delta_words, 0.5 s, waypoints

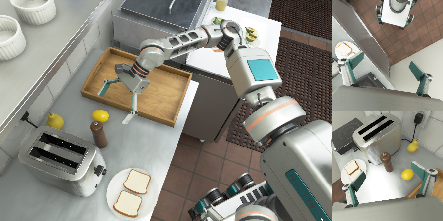R -125 845 512, -54 70 -46, -65 0 76, 144. L 223 779 57, 0 100 0, 44 0 -90, 144. Camera 1945, 8 85 52, 100 -10 0

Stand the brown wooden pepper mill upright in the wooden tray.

R left 37 down 56 near 35 tipaway 0 close 55 L right 0
